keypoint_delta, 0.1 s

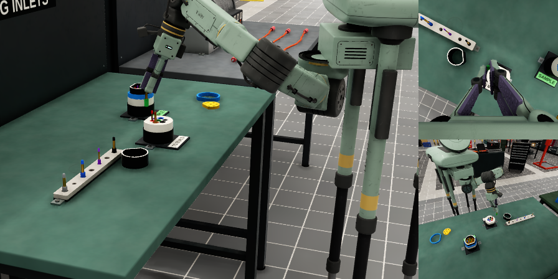R -147 439 1574, -37 93 -6, -16 0 99, 6. Base. Camera 1460, 1 35 94, 100 -2 0

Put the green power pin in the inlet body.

R520502531501500506502500495
